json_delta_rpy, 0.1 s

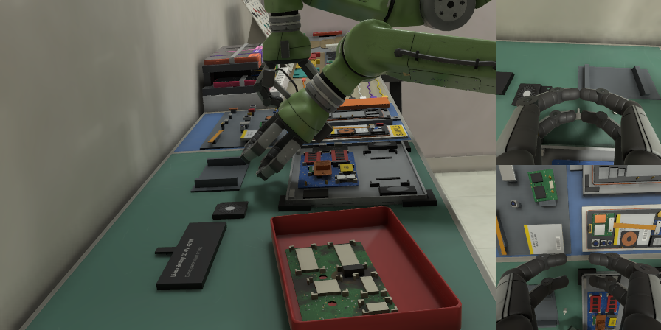R 481 -153 75, 0 0 -100, -100 1 0, 28, tips 19 -22 131, 18 22 131, -18 22 131, -18 -22 130. L 536 115 39, 75 1 -67, 1 -100 0, 0, tips 18 8 130, 18 -5 130, -18 -10 131, -18 11 131. Base. Camera 419 1044 324, 12 -95 -29, -99 -10 -8

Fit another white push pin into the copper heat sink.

{"left": {"position": {"x": -6.1, "y": 3.2, "z": -0.3}, "rotation": {"roll": 0.2, "pitch": 4.0, "yaw": -0.5}}}
